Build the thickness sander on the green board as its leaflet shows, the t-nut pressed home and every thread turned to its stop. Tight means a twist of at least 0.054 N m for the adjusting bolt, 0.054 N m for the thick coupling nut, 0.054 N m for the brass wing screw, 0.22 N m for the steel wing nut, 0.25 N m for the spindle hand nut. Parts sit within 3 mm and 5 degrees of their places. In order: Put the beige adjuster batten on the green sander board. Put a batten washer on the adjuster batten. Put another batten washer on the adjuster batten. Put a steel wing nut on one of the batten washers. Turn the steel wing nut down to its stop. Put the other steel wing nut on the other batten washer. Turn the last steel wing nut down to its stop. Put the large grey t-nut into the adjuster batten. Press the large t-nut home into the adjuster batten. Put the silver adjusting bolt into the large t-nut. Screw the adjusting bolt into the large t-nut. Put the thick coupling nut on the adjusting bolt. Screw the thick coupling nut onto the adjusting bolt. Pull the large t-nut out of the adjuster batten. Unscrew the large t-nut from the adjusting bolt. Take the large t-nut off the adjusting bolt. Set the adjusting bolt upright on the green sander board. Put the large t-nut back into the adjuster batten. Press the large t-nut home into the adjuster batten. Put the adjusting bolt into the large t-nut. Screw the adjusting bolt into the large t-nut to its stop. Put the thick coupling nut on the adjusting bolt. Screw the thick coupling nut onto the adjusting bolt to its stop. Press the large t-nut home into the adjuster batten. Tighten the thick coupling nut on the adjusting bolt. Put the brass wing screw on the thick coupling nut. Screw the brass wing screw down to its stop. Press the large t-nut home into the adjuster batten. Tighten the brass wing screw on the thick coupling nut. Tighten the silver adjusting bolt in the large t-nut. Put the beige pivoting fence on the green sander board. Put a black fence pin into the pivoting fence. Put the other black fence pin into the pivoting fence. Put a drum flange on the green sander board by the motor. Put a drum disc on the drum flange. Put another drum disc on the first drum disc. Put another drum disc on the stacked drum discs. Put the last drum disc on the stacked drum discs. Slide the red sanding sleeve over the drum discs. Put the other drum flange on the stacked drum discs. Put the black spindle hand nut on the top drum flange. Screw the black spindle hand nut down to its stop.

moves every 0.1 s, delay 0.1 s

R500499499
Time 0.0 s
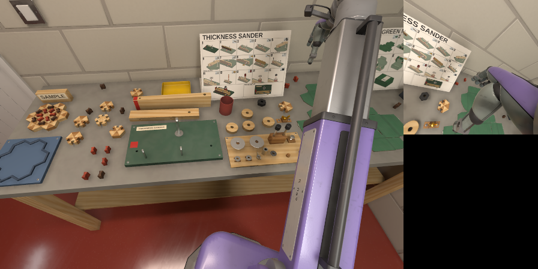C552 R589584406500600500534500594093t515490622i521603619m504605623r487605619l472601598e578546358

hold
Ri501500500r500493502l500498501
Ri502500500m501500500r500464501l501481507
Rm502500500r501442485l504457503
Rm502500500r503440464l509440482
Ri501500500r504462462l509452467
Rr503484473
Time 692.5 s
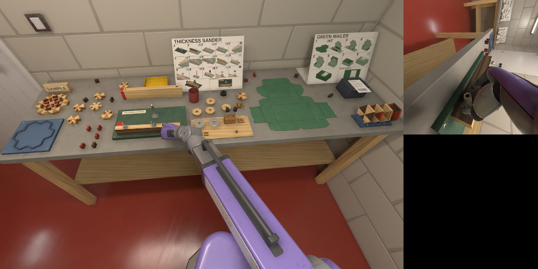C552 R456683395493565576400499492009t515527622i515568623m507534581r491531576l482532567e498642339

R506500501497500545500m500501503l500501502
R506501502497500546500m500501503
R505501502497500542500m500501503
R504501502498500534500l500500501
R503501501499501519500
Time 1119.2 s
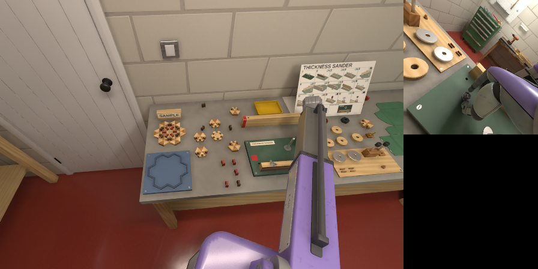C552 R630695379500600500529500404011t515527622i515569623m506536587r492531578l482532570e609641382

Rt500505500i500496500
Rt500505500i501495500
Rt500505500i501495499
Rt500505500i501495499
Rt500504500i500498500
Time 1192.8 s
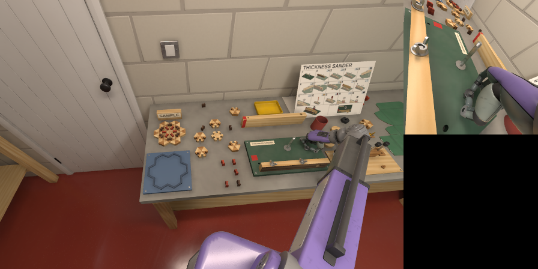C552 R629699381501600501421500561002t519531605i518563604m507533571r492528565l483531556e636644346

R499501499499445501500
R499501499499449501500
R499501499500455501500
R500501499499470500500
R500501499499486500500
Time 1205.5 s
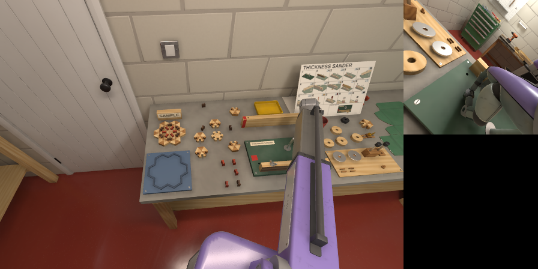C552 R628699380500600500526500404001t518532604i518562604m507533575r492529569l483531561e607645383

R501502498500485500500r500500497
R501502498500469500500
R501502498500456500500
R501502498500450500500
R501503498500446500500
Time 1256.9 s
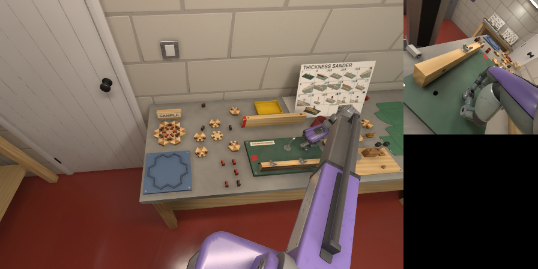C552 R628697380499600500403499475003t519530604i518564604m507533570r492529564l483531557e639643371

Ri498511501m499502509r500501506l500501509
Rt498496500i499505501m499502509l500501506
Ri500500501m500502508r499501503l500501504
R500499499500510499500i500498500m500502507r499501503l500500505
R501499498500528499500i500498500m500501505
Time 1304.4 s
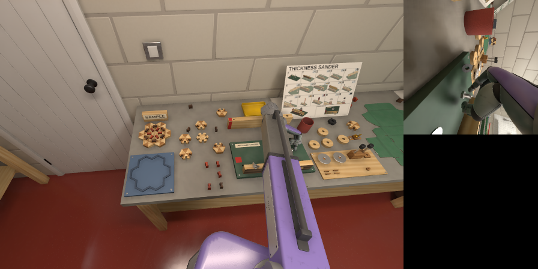C552 R607697378508567426599500510010t515527622i516568622m506536587r491531578l482532571e571654385

hold
hold
R501499499
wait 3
Rt500503500i500501500
Rt500504500i499500500
Rt500504500
Rt500504500
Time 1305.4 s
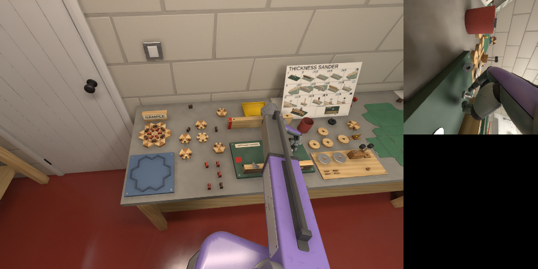C552 R608697377507567426599500510008t515529622i515568622m506536587r491531578l482532571e572655385

Rt499504500
Ri500499500
Rt500503500
Rt500503500
Rt500503500i500499500
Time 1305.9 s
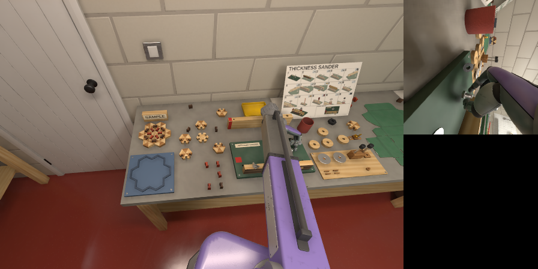C552 R608697377507567426599500510002t515535622i515568623m506536587r491531578l482532571e572655385

Rt500503500i500499500
Rt500503500i500499500
Rt500503500i500499500
Rt500503500i500499500
Rt500503500i500499500
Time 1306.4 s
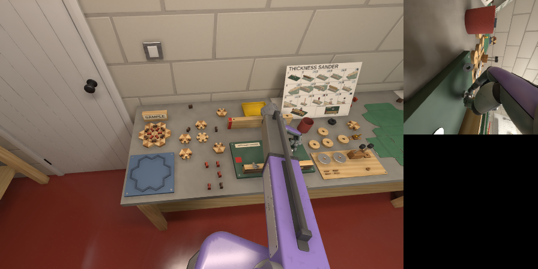C552 R608697377507567426599500510000t515539622i515566623m506536587r491531578l482532571e572655385

Rt500504500i500498500
Rt500504500
Rt500504500i501498500
Ri501496499
Ri501495499
Ri500498500
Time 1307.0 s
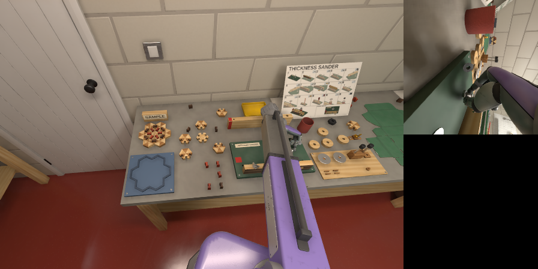C552 R608697377507567426599500510000t515540623i516563622m506537588r491531578l482532571e572655385

Rt500507497i499502501m500499498r500500499l501500500
Rt501510496i500499500m500498496r500499496l501499497
Rt500507497i500499500m500498496l501499496
Rt499506498i500496499m500498496r500499496l501499496
Rm500498496r500499496l501500497
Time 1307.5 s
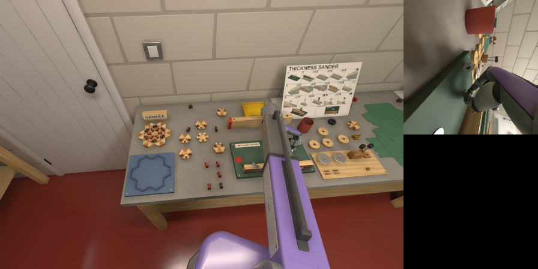C552 R607697377507567426599500510000t516542622i516564622m506537586r491531576l482531568e572655385

Rm501498496r500499496l501500498
Rm501498496r500499496l501500498
hold
hold
Rm500498496r500500498
Ri500496500r500500498
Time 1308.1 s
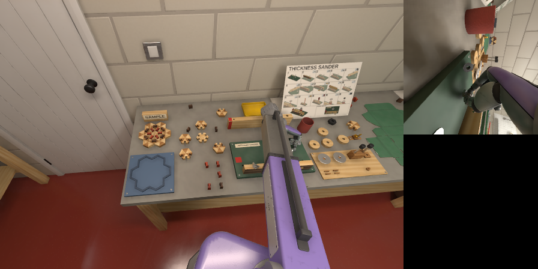C552 R608697377507567426599500510000t516542622i516563622m506537584r492529571l483531563e572655385

Rt499507498m500498496r500500497l501500500
Rm500498496
Ri501495499l501500500
Rt500508497m500498496
R500498499i501495499l501500500
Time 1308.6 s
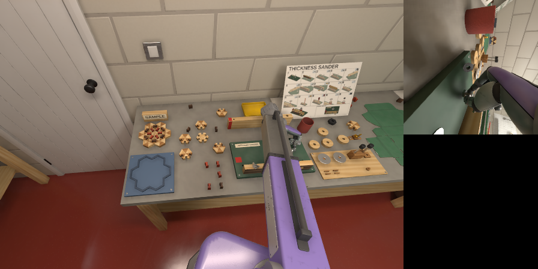C552 R608697377507567426599500510000t515542623i516563622m506536583r492529570l483531562e572655385

R500496499t499508497m501499496r500500498
R500494499
R501491499
R501492499
hold
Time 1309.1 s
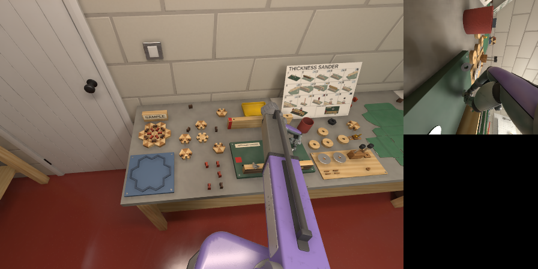C552 R607695377507567426599500510000t516542622i516563622m507536581r492529569l483531562e572653385

R500498499
hold
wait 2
R501495499
R501491499501500501500
R501486499505498504500
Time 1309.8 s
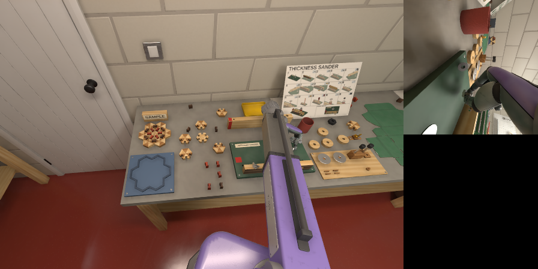C552 R608693377507567426599500510000t516542622i516563622m507536581r492529569l483531562e572652385

R500485499509495507500
R500488498514492510500
R501493498518491512500
R501496497520490514500
R501497498521489515500
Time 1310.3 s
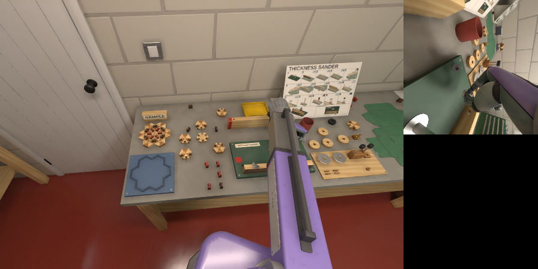C552 R608689378503582443597512522000t515542622i516563622m507536581r492529569l483531562e574640375

R501498498521489515500
R502499498521489514500
R502500498521490514500
R502501497521490515500
R502501498521489515500
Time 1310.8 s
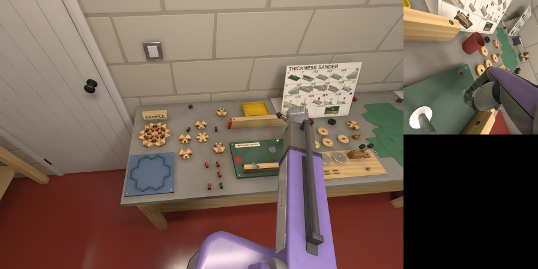C552 R607689379489596474586523546000t515542622i516563622m507536581r492529569l483531562e582632354

R502502498521489514500
R502503498521489514500
R502503498521490515500
R503503498521490515500
R503504498521489515500
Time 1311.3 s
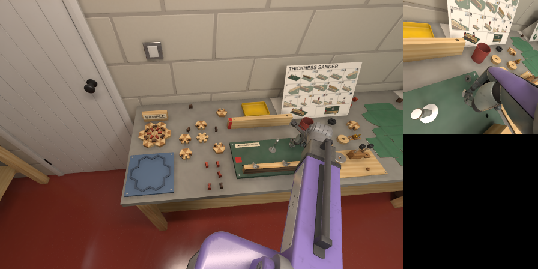C552 R607691380467594504569522569000t515542622i516563622m507536581r492529569l483531562e593634336

R503505499521489514500
R503505499521489515500
R503506499520490515500
R503507499520490515500
R502510500517491512500
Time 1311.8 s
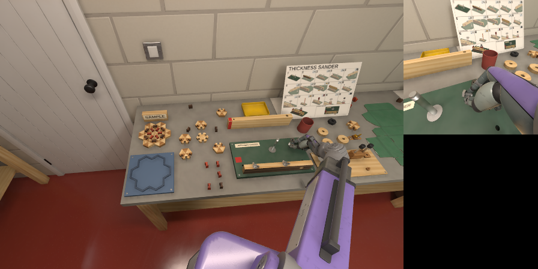C552 R607693380443578526551509586000t515542622i516563622m507536581r492529569l483531562e608645324

R502512500513493509500
R501511500508496505500
R500508500
R499506499500500501500
R500505499
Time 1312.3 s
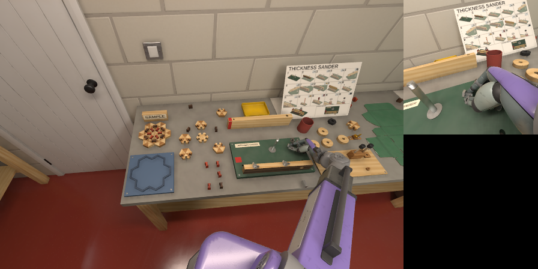C552 R608697381433567532543500590000t515542622i516563622m507536581r492529569l483531562e616657321

hold
hold
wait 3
R499499500
hold
hold
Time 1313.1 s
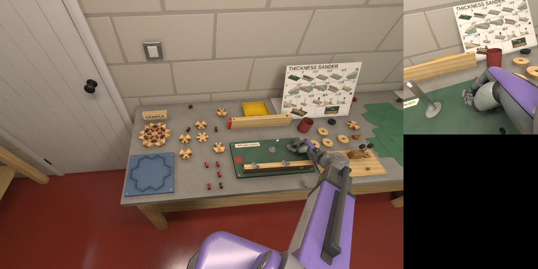C552 R608698381433567532543501590000t515542622i516563622m507536581r492529569l483531562e616659321

hold
Rt500503499i500497499m500499498
Rt501500500i501500500m500500501r500500501l501500500
Rt500499500i500501500m501500500r500500501l501500500
Rm500500499r500500499l500500501
Rt499499500i499501500m500500499r500500499l499500500
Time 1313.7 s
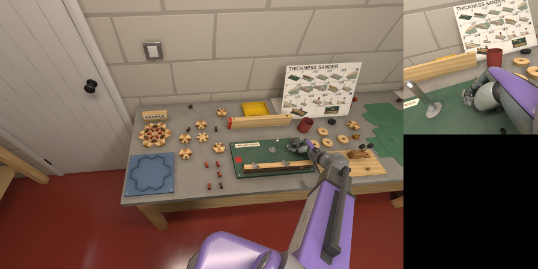C552 R607698381433567532543501590000t516541623i516564622m507537582r492529570l483530562e616659321

Ri500501500l499500500
Rt500495500i500505501l500500501
Rt500489500i500509501m500500503r499501503l500501502
Rt500487499m500500504r499502505
Rm500500505l500501502
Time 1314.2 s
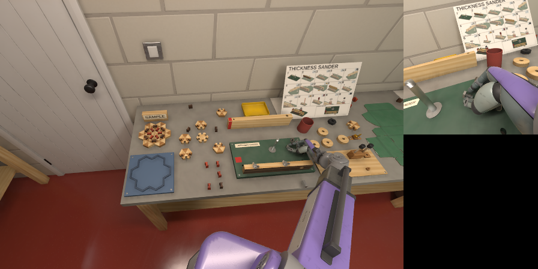C552 R607698381433567532543501590002t516536623i516569623m507537581r492530570l482530562e616659321

Ri499501500r500501505l500501506
Ri499499500l500501506
Rr500500503l500501505
Ri500498500
Ri500498500
R500498500i500497500l500500501
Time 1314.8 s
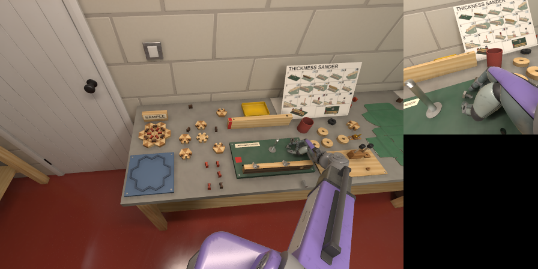C552 R607698381433567532543501590012t515526622i515572623m507536586r492531578l482532570e616659321

R500495500
R500491499
R500487499
R500488499
hold
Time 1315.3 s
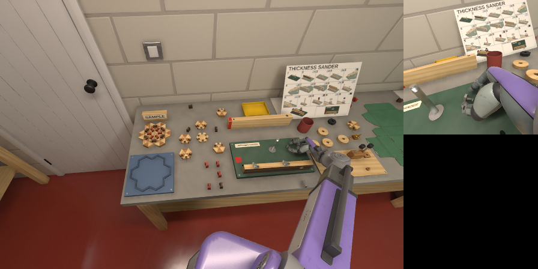C552 R607694381433567532543501590011t515526622i515569623m507536586r491531578l482532570e616656321

hold
hold
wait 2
R500495500
R500489500
R500478499
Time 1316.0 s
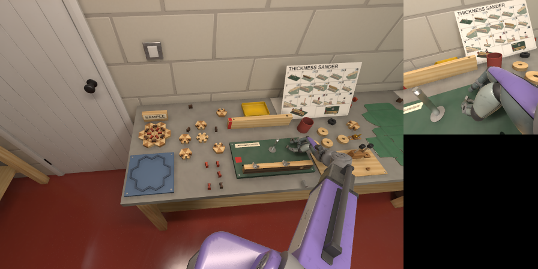C552 R607693381433567532543501590011t515526622i515569623m507536586r491531578l482532570e615654321

R500467499
R500457499
R500453499
R500455499
R500463499
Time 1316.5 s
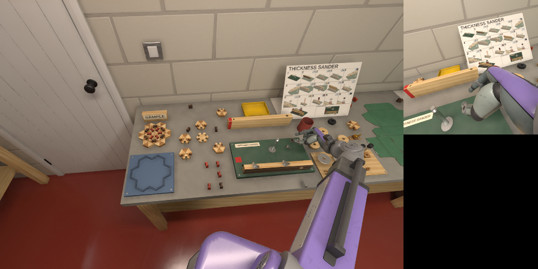C552 R607674381433567532543501590011t515526622i515569623m507536586r491531578l482532570e615640320

R500478499
hold
hold
hold
Rt500499500i500502500
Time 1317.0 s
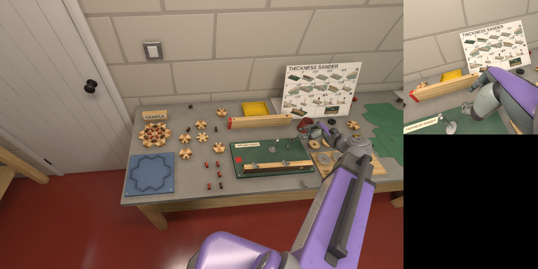C552 R607667381433567532543501590011t515526622i515569623m507536586r491531578l482532570e615632320

Rt500491502i500510500
Rt499479503i500522499
Rt500473501i501529496
Rt500473498i501524495
hold
hold
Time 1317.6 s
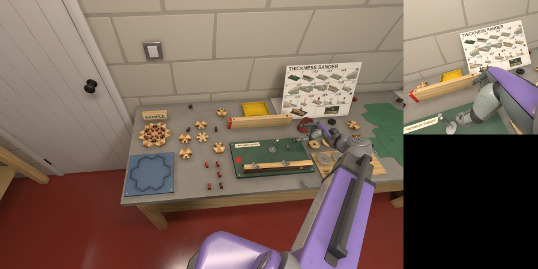C552 R607667381433567532543501590053t515499624i515598620m507537586r491531578l482532570e615632320

hold
hold
B498504500
B493514500
B486527500
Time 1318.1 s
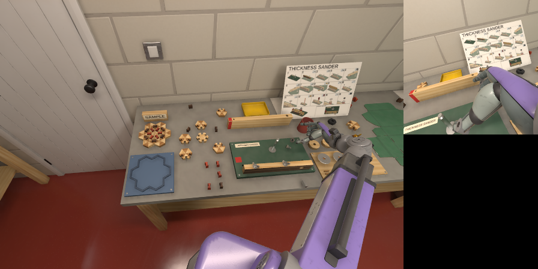C552 R607667381433567532543501590064t515490622i516603619m507537586r491531578l482532570e614632320

B482536500
B481538500
B485531500
B491517500
hold
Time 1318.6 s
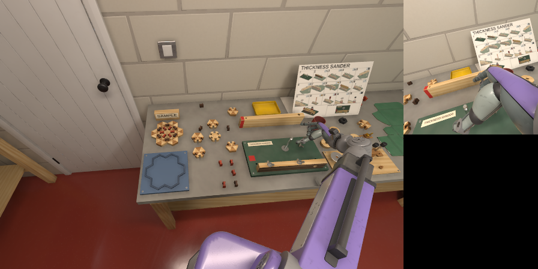C552 R608666381433567532543500590064t515490622i516603619m507536586r491531578l482532570e616632320

hold
hold
hold
hold
hold
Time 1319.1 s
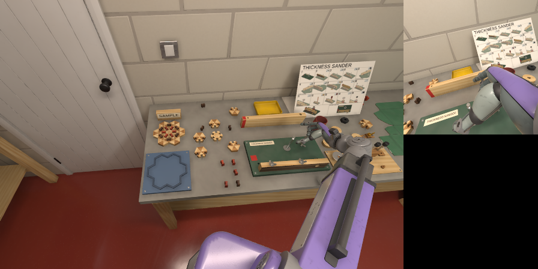C552 R607667381433567532543501590064t515490622i516603619m507537586r491531578l482532570e615632320

R502501501499496487500t500501500i500499500
R503503504497492473500t500504500i500496501
R507508508495488463500t500508500i500494502
R511514511495487458500t500510500i500492502
R515519514495486456500t500510499i499491502
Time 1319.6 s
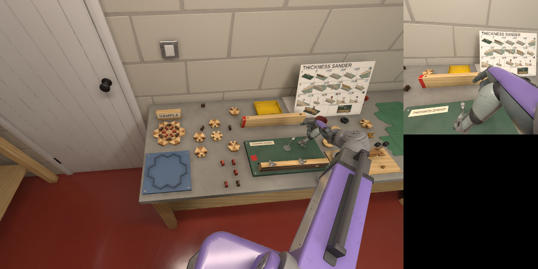C552 R610669382453585524533492594058t515495622i516600620m507536586r491531578l482532570e611628324

R517523515495486455500t500510494i499493501
R520527516494486454500t500511488i500492495
R521529516495486455500t500509487i500491489
R522531516495486455500t501510490i501490485
R522533514495487457500t501509493i501490488
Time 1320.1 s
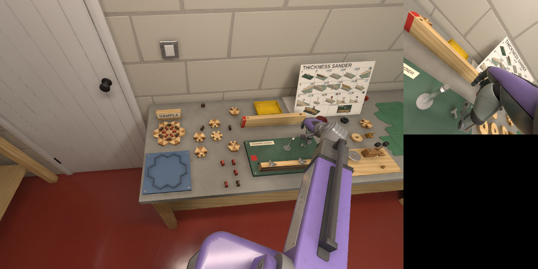C552 R621682389522597511500489599034t515512611i515586617m507537586r491531578l482532570e601632335

R521532512496489464500t501506497i502490494
R518528509498492475500t501504498i501497498
R512518504499496487500t500503499i500498500
Rt500501500i500498500
R501500499t500503500i501495499m500499498r500499497l501500499
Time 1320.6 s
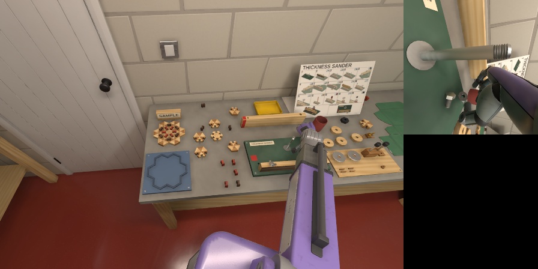C552 R632695395566574513480500598019t517522605i517575606m507537586r491531578l482532570e596649340

Rt500501499i500498499m499500501r500500499l500500501
Rt500502499i500498499m499500500r500500499l501500500
Rt500500499i500501500m500500501r500500501l500501501
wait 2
R502503499500502501500l500500501
R504506500500504502500
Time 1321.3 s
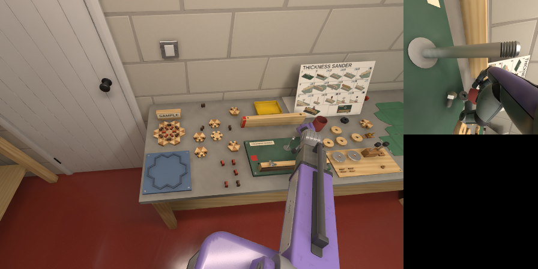C552 R633695395567573513481500598015t517523604i517572605m506536586r492531579l482533570e596649341

R506508500500505503500
R506508500500504503500
R505507500
R504506500
hold
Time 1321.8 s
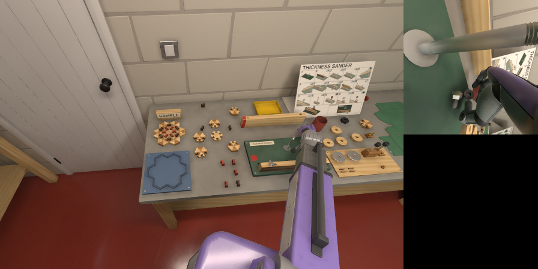C552 R635700396564576509487500599015t517523604i517572605m506536586r492531579l482532571e598652342

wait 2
Rt501501500i500499500
Rt501504500i500496500
hold
Rt500504500i500496500
Rt500503500i501496500
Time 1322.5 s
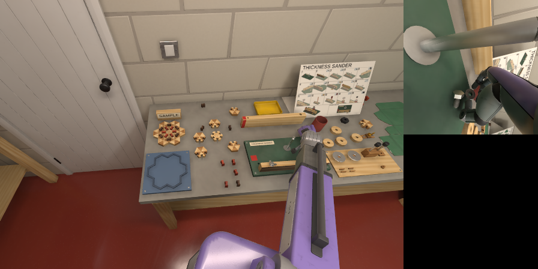C552 R636700396565576509487500599011t518526604i517569605m507536586r492531579l482532571e598653343

Ri501496500
Rt500502500i501495500
Rt500502500i500495499
Rt500503500i500495499
Rt500500499i500499499r500500499l501500500
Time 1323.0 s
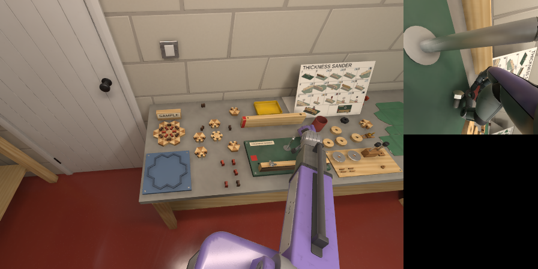C552 R636700396565576509487500599005t517530604i518563605m507536586r492531579l482532571e598652343

Rt501503498i501497498m500499497r500499496l501499497
Rt501504498i501495498m500498496l502499496
Rm500498496r500499496
Rm500498496r500499496l502499496
Ri501494497m500498496r500499496l501499496
